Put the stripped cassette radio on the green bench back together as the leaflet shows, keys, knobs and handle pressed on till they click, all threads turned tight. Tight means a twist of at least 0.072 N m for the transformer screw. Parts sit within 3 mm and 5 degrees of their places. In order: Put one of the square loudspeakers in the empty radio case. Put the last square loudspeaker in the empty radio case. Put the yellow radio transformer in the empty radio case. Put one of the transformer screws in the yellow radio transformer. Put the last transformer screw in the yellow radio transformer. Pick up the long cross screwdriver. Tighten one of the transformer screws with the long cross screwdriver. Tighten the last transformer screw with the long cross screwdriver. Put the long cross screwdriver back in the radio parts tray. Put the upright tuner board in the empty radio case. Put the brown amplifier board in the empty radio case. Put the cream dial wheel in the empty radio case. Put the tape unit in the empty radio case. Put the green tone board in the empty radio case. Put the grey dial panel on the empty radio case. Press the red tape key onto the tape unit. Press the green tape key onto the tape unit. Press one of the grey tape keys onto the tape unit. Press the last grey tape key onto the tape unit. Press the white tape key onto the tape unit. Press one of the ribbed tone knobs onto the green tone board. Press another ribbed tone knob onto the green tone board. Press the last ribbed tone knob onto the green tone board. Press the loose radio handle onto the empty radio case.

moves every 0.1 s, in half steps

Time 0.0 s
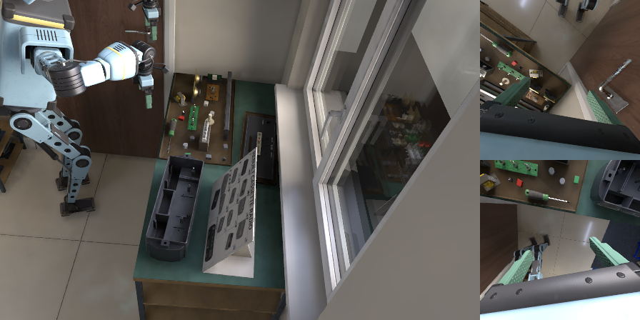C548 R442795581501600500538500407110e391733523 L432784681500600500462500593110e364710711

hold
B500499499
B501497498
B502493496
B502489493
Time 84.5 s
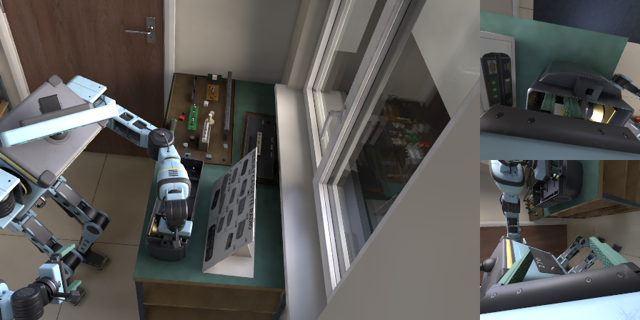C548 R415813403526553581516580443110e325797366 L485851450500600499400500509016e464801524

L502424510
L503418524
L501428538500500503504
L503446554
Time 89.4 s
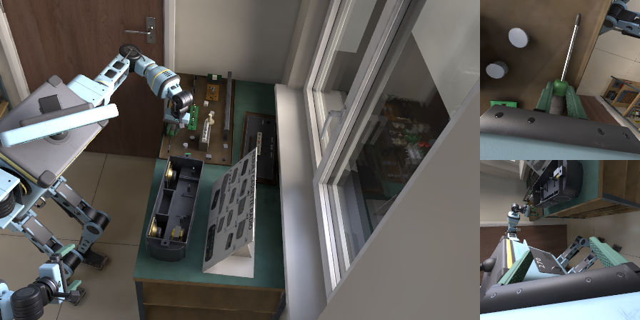C548 R415813403526553581516580443110e325797366 L466865603479598500402479499025e414796645

hold
hold
R503496505495496493500 L500484500500500500490
R508492512492492485496 L500466497
R513488522487486475500 L500444492499496501500
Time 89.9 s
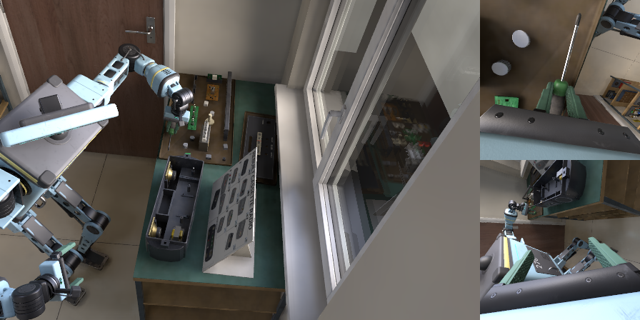C548 R416811405527554580525576440106e326797366 L465860602479598500402479498025e414796645

R517484529481482467497 L501428484499492501500
R519480533478478462500 L500426470497486503500
R521478537476476460497 L499434456496478504500
R522478536475476459500 L498444439496470507500
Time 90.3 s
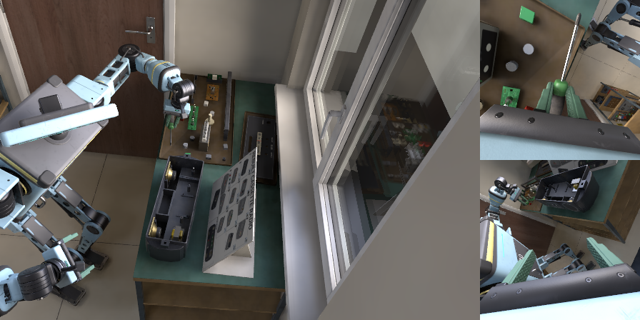C548 R420807413530559575555554436100e330797365 L465845595477597495404477485025e415795644

R522478536474474460497 L497454422496462510500
R522478536474472460500 L496460405495454512500
R522478536474472463497 L495466394495448514500
R522478536474472463500e537492495 L495468388495444517500
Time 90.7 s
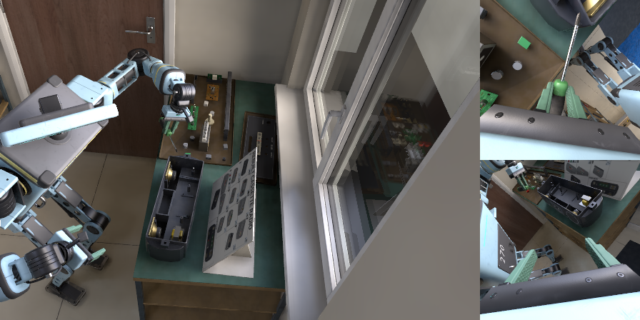C548 R425803419533564569576525441094e338797364 L464838577473595485415469458025e426796640

R521480537474472463500 L495468388495444520500
R521478537472470465500 L495466388497444521500
R522478536471470466494 L495466386497446521500
R522478536471470466500 L495466386497446524500e560488457
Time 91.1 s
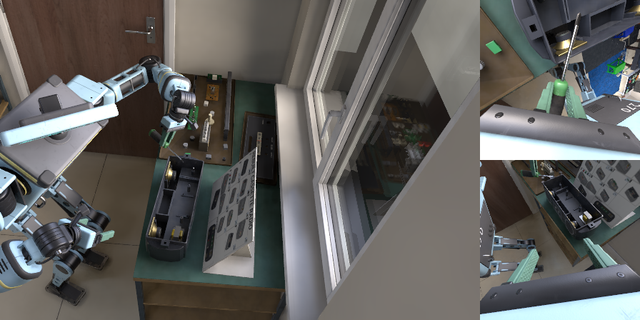C548 R430797429536570562591488461088e348795364 L463830549468589468448455427025e440798632

R522478536471468466500 L496466387497446527500e555484453
R520478534471468469500 L498464388499448528500e555488450
R522478536471468469494 L496466387499450531500e555492444
R522478536471468469500 L496466387499450531500e551492443
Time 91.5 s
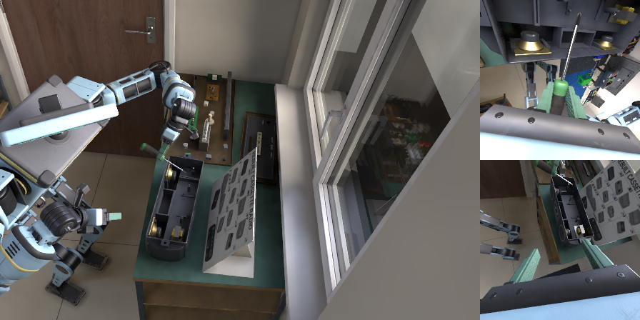C548 R435792436539574555591460489082e360792365 L462822525463581455490448415025e453795621

R520476534470466471500e552476514 L496466387499450534500e546490442
R520478534469466472500e553470518 L498466388501452535500
R522478536469466472495 L498466388502454537500
R522478536469464475500 L498466388501456538500
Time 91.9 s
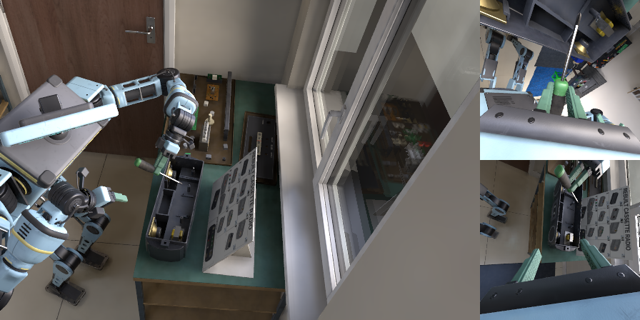C548 R439788443541577549581444519077e372787369 L461815503460573444528452417025e463792606

R522478536469464475496 L498466388501456541500
R522478536469464475500 L499464387502458542500
R520478534467464476500 L499464390502460542500
R519478533469466481500 L500468398502464540500
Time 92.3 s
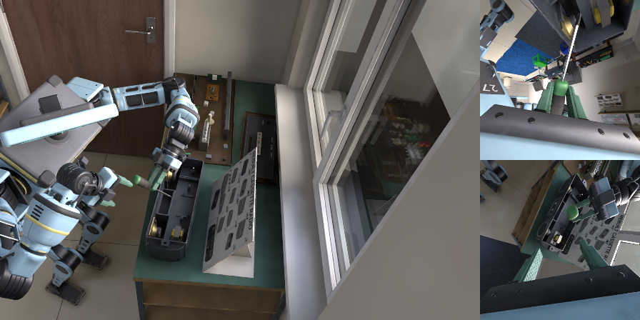C548 R444782452543581540557441557073e384781375 L460807476458560432568472433025e470790590

R517480532473470482497 L501474412501470535500
R514486523481478486500e524478521 L501482445498480523500
R509492514487484491500e512482513 L503492476499490510500
R505494507493492496500 L503498494
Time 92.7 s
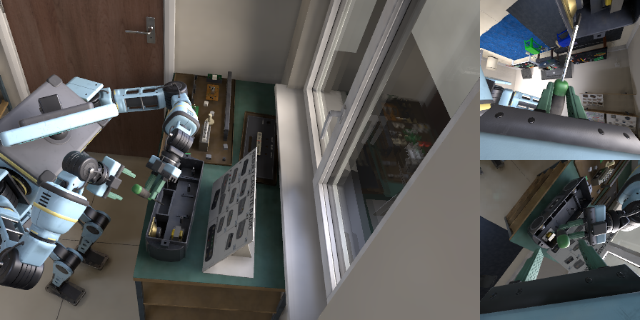C548 R447780456545582536542445573070e390776380 L459803466458554427579483442025e472789581

L501500499500498500500
hold
hold
hold
R506506503500500500494
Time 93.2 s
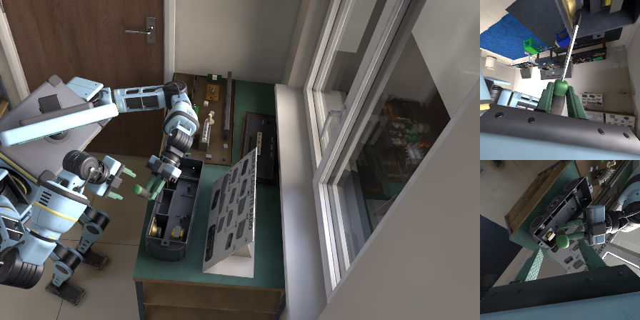C548 R447780456545582536542446573070e390776380 L459803466458554427580483442025e472788581

R513516506500500500485
R522528511
R528536514500502500497
R529540515
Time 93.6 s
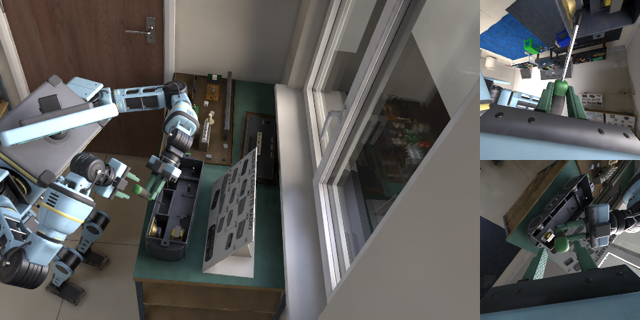C548 R451785459545582535542446573052e393778382 L460804466458554427580483442025e472788581

R525542517501500499497
R524542518
R522540517
R516532515
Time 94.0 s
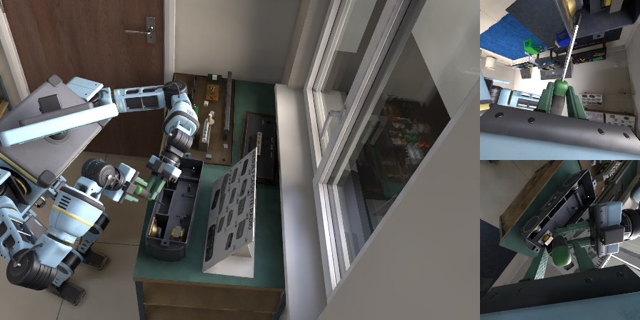C548 R457794462545582536542445572049e397783383 L459803466459554427580483442025e472788581

R512522511
R506512505
hold
hold
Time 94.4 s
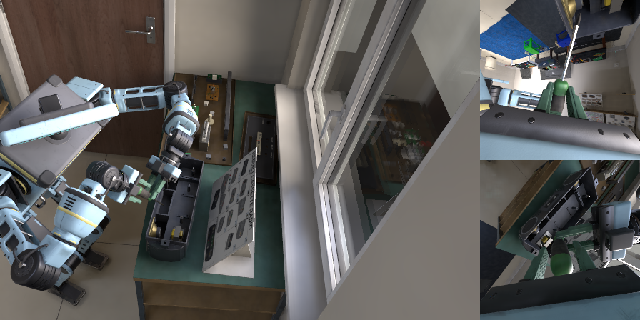C548 R458797464545582536542445572049e398785384 L459803466458554427580483442025e472788581

R500500500500500500460
R500500500500500500460
R500500500500500500460
R500500500500500500467
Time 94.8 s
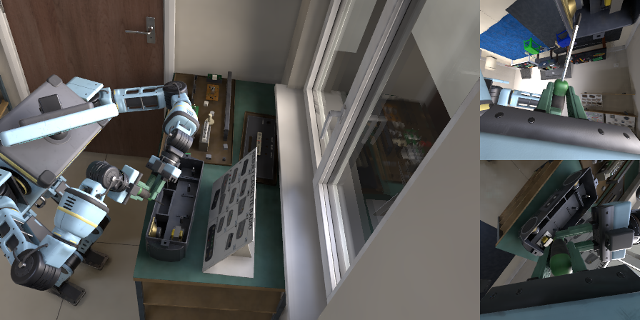C548 R458797464545582536542445572030e398785384 L459804466459554427580483442025e472788581

hold
hold
L500500500499500501519
hold
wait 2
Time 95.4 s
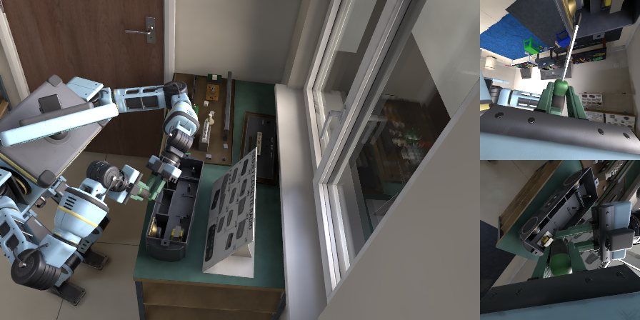C548 R458797464545582535542446573030e398784384 L459804466458554427580483442025e472788581

hold
hold
hold
L500500500
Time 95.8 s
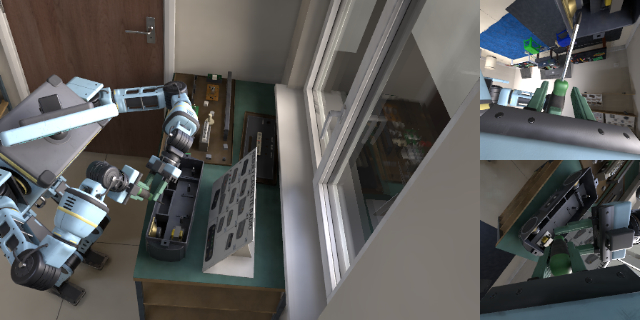C548 R458797464545582536542445572030e398785384 L460804466458554427580483442044e472789581

L503496505
L508488515
L517480529501500499500
L525470544503498497500
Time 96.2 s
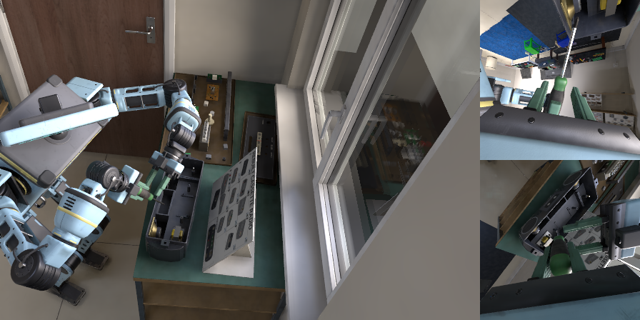C548 R458797464545582536542445572030e398785384 L461801469459554427580483442044e471788584

R507500501496496502500 L530472551508492494506
R517500502488490505500 L530482551515486489500
R534498504476480508500 L527494545519482485511e481452531
R556498507464466513500e553460566 L523500537522480482500e480450525
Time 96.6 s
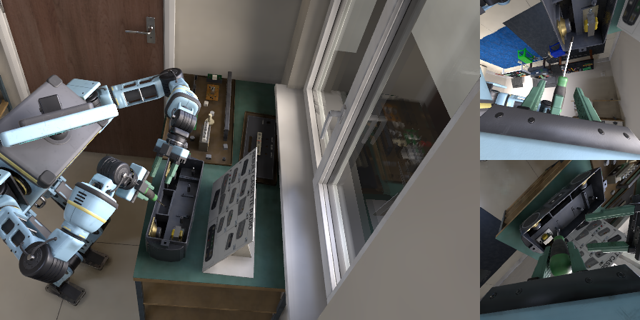C548 R464798464537588530535457583030e403782389 L468797481472566430584481449056e468781592

R567498509460460518500e563454588 L520504534522478482507
R570496509460458521500e561458600 L522506536523478480500
R566496508464456522500e556460609 L523506537524476479508
R558498507470460522500 L522504536524474479500
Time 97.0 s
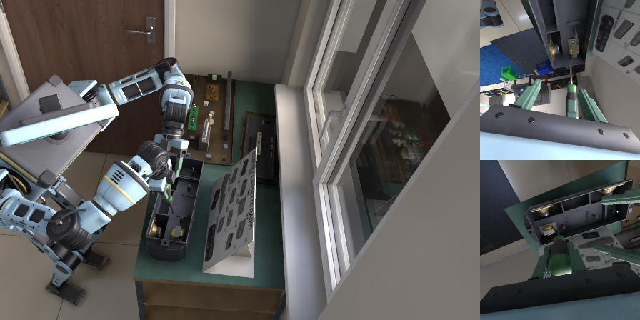C548 R478798466514598512509486599030e416773410 L473798488495579439589476461071e464772596

R553502504474464520500 L521504537524474479506
R543514503480472517500 L521504537524476479500
R533528502485478511500 L521504537521476479503
R521538500492486506500 L517502529516480482500
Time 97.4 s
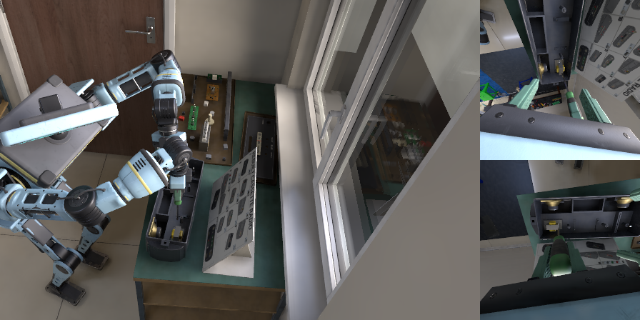C548 R486802467501600500490500599030e422771429 L478799496518587454591467474080e460765597

R508538500496494504500 L512500519511486488500e497492497
R503526500 L505500510505494494500
L502500504503498497500
hold
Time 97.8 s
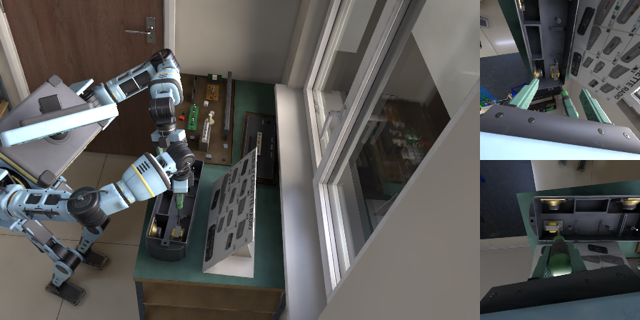C548 R487807467499600499488501599030e424774430 L479799498524588458590464477080e460764597

hold
R500500500
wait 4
R502502504
R502506507
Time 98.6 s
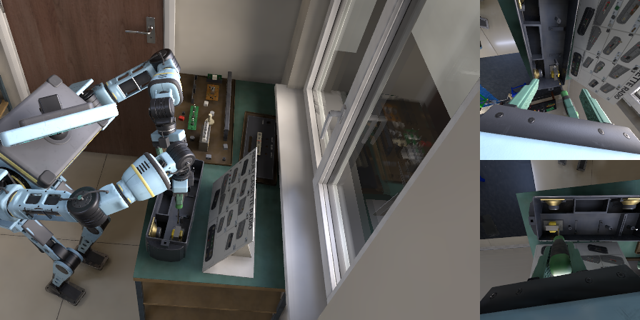C548 R487807467500600499489500599030e424774431 L479799498524588458590464476080e460763597

R502508510
R502508507
R502508504
R501510501
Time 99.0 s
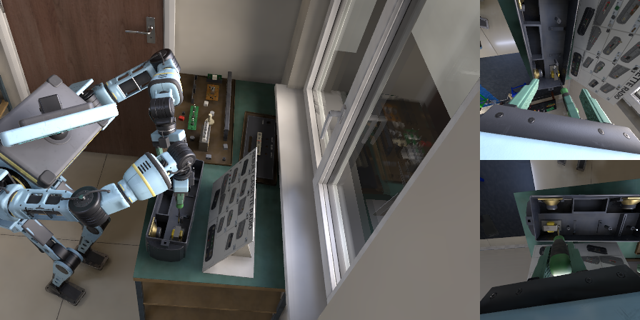C548 R487809469500600499489501599030e424775432 L479799498524588458590464476080e460763597

R500510500
R500510500
R500510500
R500510500
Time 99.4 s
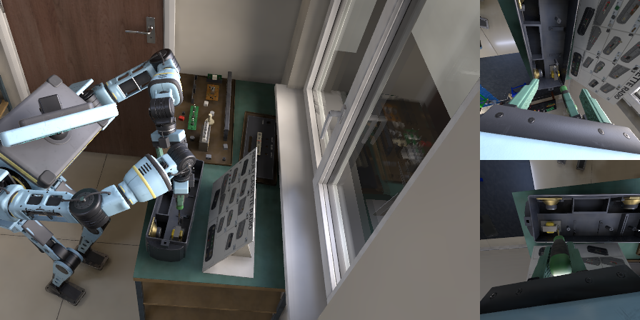C548 R488811469500600499489501599030e424776431 L479799498524588458590464476080e460763597

R500510500
R500510500
R500510500
R500510500
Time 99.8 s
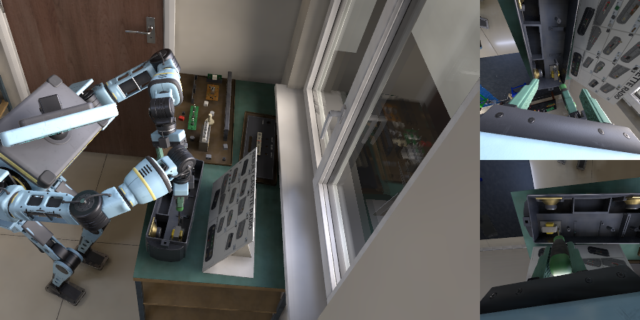C548 R488814469500600499489501599030e424778430 L479799498524588458590464476080e460763597

R500512500
R500512500
R500510500
R500508500
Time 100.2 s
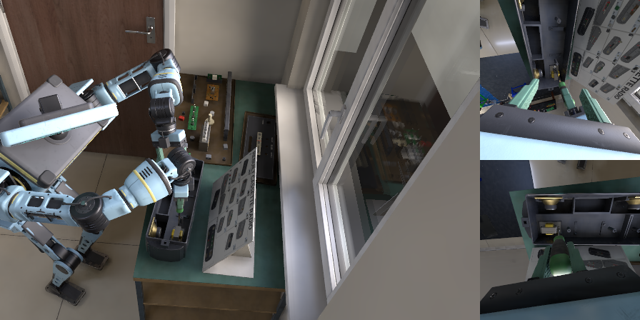C548 R488816469500600499489501599030e425779429 L479799498524588458590464476080e460763597

R500510500
R500508500
R500504500
hold
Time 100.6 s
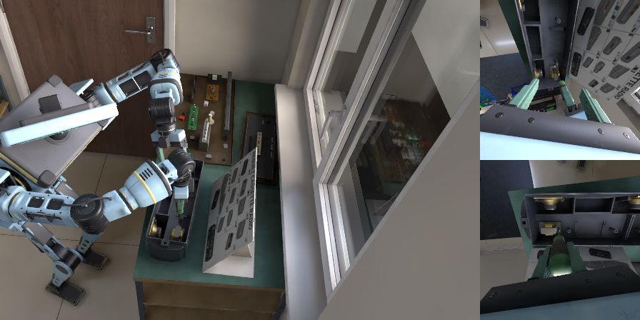C548 R488818469500600499489501599030e425780429 L479799498524588458590464476080e460763597

R499500501
hold
R500502500
R500506500
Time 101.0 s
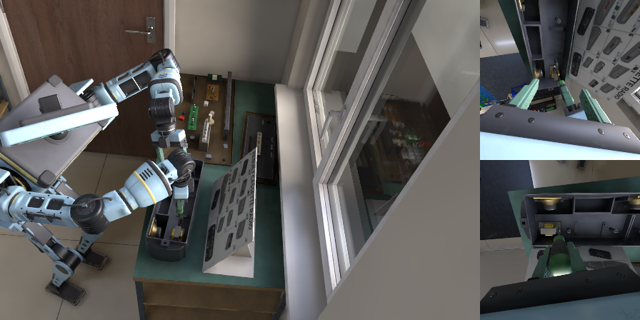C548 R488818469500600499489501599030e425780429 L479799498524588458590464476080e460763597

R500508500500508500500
R503508500501530499500e498500496
R503508500501558499500e499494499
R506508500501588499500
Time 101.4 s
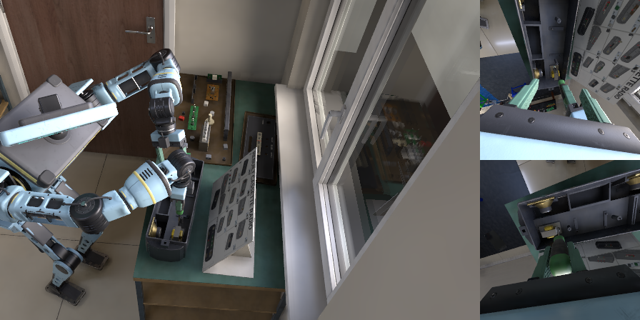C548 R488819469500600499520501598030e425780429 L479799498524588458590464476080e460763597

R507508498501610499500
R507508495503618497500
R505508494503618497500e500502494
R505508494503618497500e497500492
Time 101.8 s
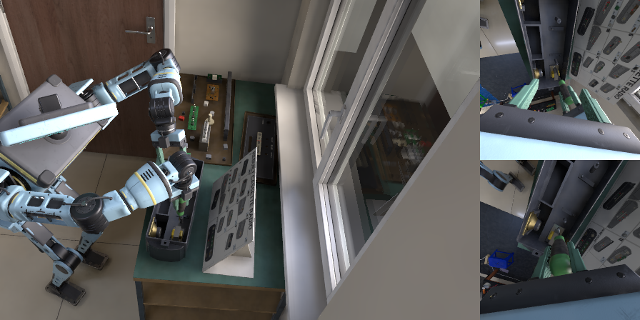C548 R489819468500600500588501548030e425780429 L479799498524588458590464476080e460763597

R503506494503618497500e498500490
R501506493503616497500
R500508494501614499500e494494489
R500508494501614499500e492482491 L501500499
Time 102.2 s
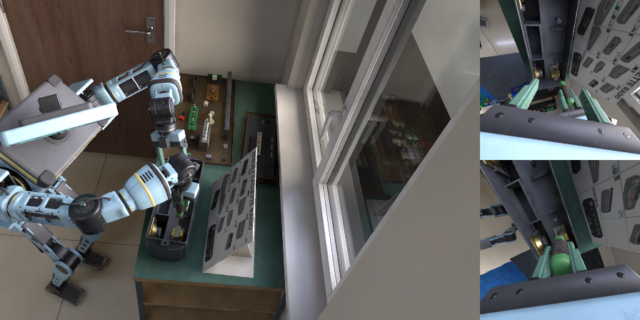C548 R489819467500600501594500465030e424779427 L479799498524588458590464476080e460763597

R497508495500614497500e491476489
R497508495500614497500e491476489
R497508495501612499500e492482491
R496508496500612500500e493486493
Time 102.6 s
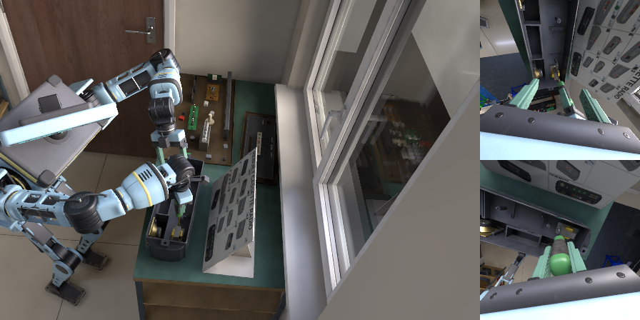C548 R488819466501600502536501407030e422774425 L479799498524588458590464476080e460763597

R494508497499614499500e494488495
R493508499499614499500e496488496
R494508500500614500500e497494497
R494508500500610500500e499492501
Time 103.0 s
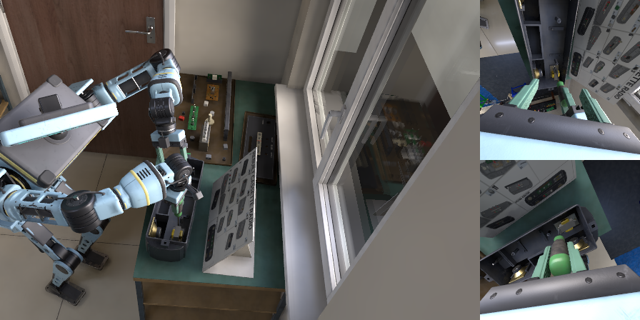C548 R487819466502600501454502411029e421771424 L479799498524588458590464476080e460763597

R495508503500606500500e499494501
R496508504500606500500
R497508506500612500500
R499508504501618501500
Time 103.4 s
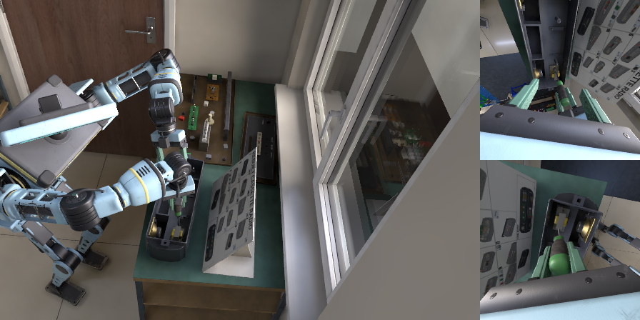C548 R486819468502600500404502474029e421769425 L479799498524588458590464476080e460763597

R500508506501620501500e499492513
R500508506501592501500
R499508504499544501500
hold
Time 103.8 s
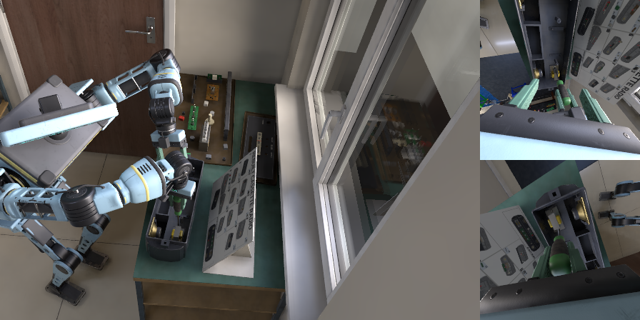C548 R486819468502600499403502526029e420768427 L479799498524588458590464476080e460764597

hold
R499508499
R499504499
R499496499
R499490499500476503500
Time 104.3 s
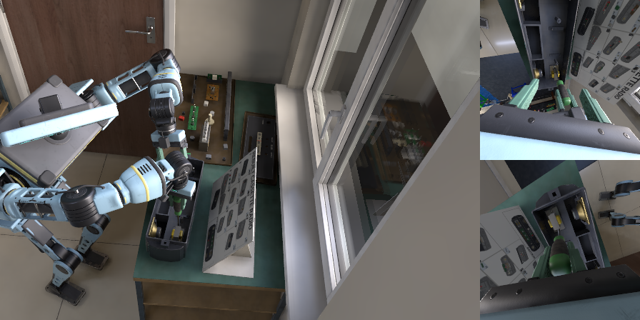C548 R486819468501600499403502526029e420768427 L479799498524588458590464476080e460764597

R497490497500430503500
R498496496499398501500e501506493
R501498493499390501500
R503498494499388501500
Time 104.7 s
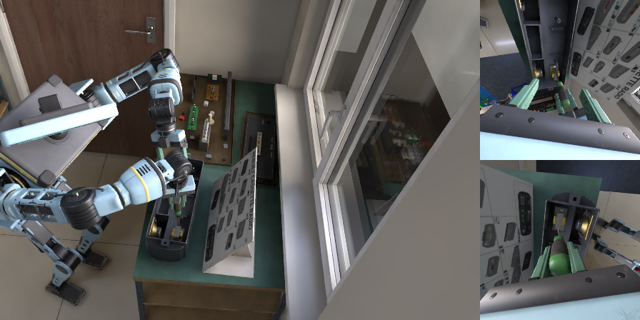C548 R486817467501600500408501462029e421769426 L479799498524588458590464476080e460763597

R503500494500388503500e501510496
R504500496499388501500
R504498496499388501500
R505498497499386501500e504510501
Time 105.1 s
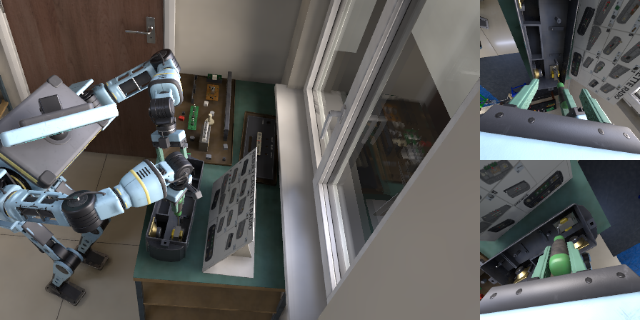C548 R486817466501600500467501406029e421772425 L479799498524588458590464476080e460764597

R507500498499386501500
R507500501499388501500
R507500501499388501500e505504510
R506500503499388501500
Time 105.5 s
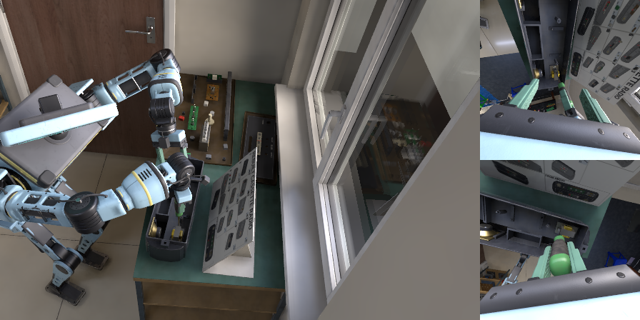C548 R488817466501600501549500413029e422774426 L479799498524588458590464476080e460763597

R506498505499386501500
R505500507499386501500
R503500505499386501500e505504510
R503500505499388501500
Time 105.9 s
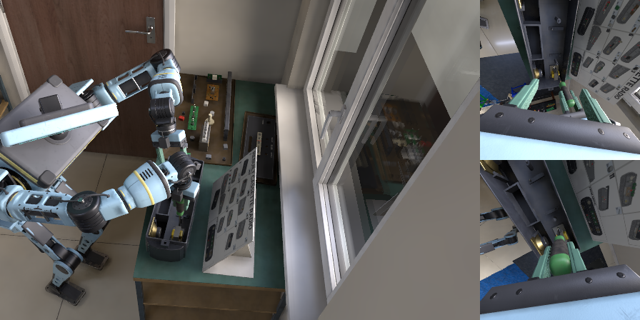C548 R489817467500600501598500480029e423776428 L479799498524588458590464476080e460764597

R500498506499388501500
R499500507499388501500e503504505
R499500507499386501500
R497500506499388501500e502498504
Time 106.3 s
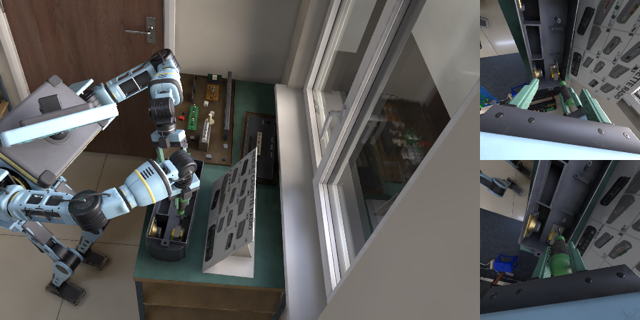C548 R489817468500600500580500560029e424777429 L479799498524588458590464476080e460763597

R496500504499388501500
R495498503499388501500
R493500502499386501500e501500496
R496500502499412501500
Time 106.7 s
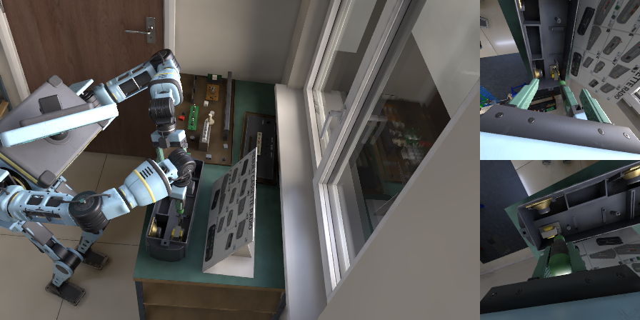C548 R488817469500600499508500600029e424777429 L479799498524588458590464476080e460764597

R497502500499458501500
hold
R500502500500498500500
hold
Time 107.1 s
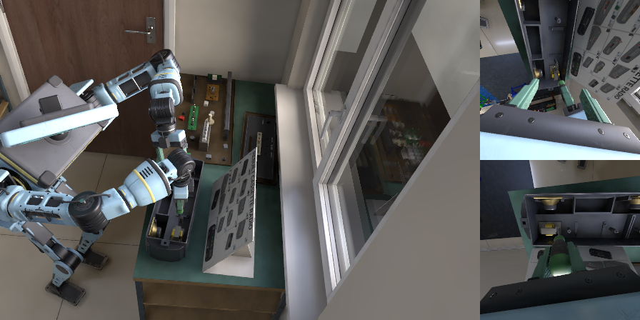C548 R488818469500600499488501599029e424777429 L479799498524588458590464476080e460764597

hold
hold
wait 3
R499502499
R499504499500504500500
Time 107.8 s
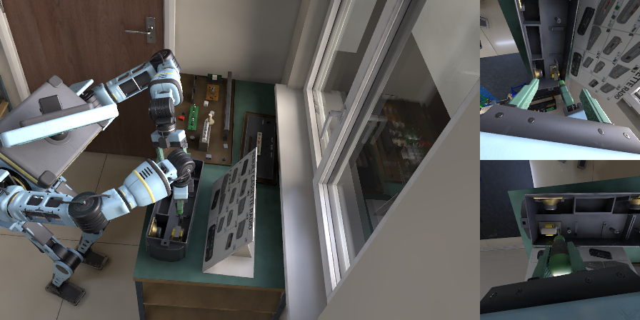C548 R487818469500600499489501599029e424778428 L479799498524588458590464476080e460764597

R501506499500524500500
R501506499500548500500
R503504500501578499500
R504504498501604499500e500496503
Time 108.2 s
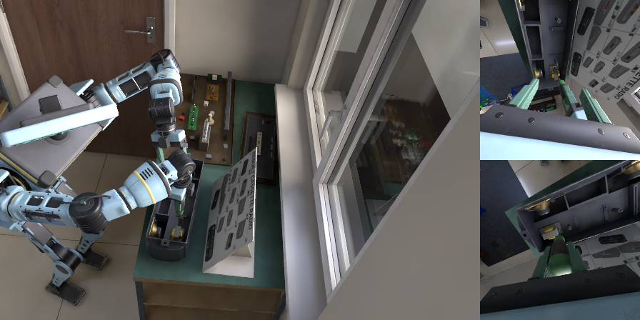C548 R488819469500600499533501594029e424778428 L479799498524588458590464476080e460764597

R505502497501616499500
R504502498501618499500
R503502497501618499500e500496500
R503502497501618499500
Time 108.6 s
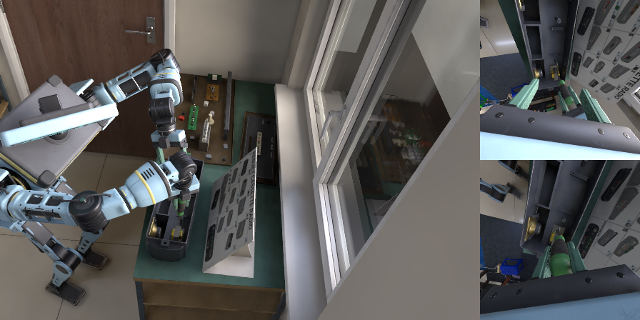C548 R489819468499600500594501534029e424777429 L479799498524588458590464476080e460763597

R501502496501618499500
R500502494501618499500e498496493
R498502496501616499500
R498502496501614499500e497494492
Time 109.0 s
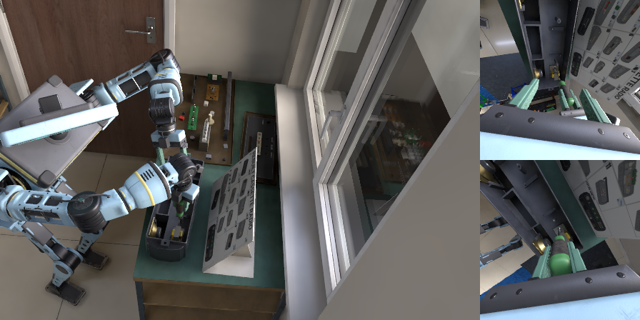C548 R489819467499600501586501449029e424776428 L479799498524588458590464476080e460764597

R497502497501612499500
R496502496501612499500e495488490
R494502497500612500500
R496502499500612500500
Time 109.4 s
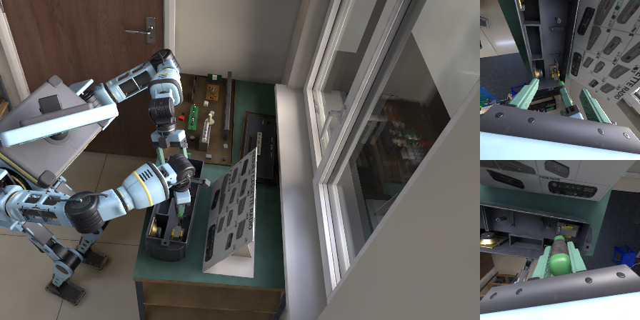C548 R488819466500600501519501402029e422774426 L479799498524588458590464476080e460764597

R494502500500612500500
R494504500500612500500e494490495
R494504500501612499500
R495504503500612500500
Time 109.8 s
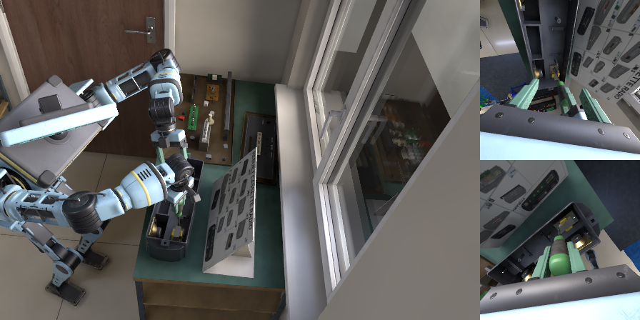C548 R487819466501600501439502421029e422772425 L479799498524588458590464476080e460763597

R496504504500614500500e497490503
R496504504500616500500
R496504504500618500500e497488506
R499504504500618500500
